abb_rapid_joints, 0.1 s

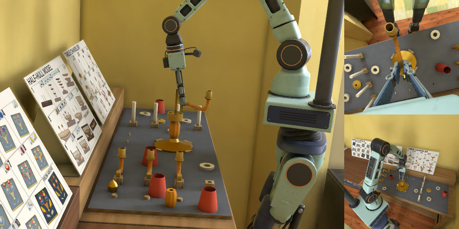R joints 8 27 12 113 -9 53 -6, 419 3 1004, -20 -4 -98, -27 96 2, 13. Torso joints 439. Base. Camera 8 1759 1418, 24 -94 -26, -96 -26 6
MoveAbsJ [8.2,26.9,12.1,112.7,-8.9,53.1,-6.3], vmax, fine, tool0;
g_MoveTo 12.9;
Set_torso [438.9];
Set_base [0.0,0.0,0.0];

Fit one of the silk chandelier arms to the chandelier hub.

MoveAbsJ [7.8,27.2,12.1,112.9,-8.9,52.2,-5.8], vmax, fine, tool0;
g_MoveTo 7.4;
Set_base [-0.2,-0.1,0.0];
